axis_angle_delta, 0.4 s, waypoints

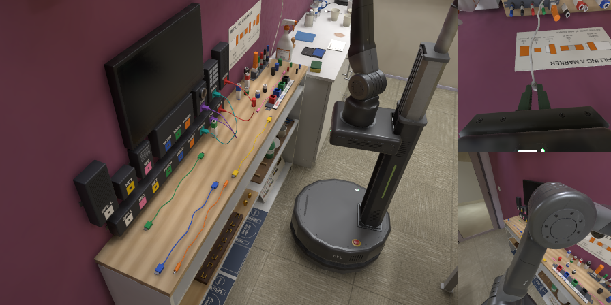R 561 -446 473, 70 -10 -71, 14 99 0, 11. Base. Camera 284 1506 1113, 19 -72 -67, -97 -25 0

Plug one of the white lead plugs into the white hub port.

position: -8.3 1.7 1.8; rotation: -0.02 0.12 -0.99 2.3; gripper: 0.0
base: 0.0 0.0 0.0
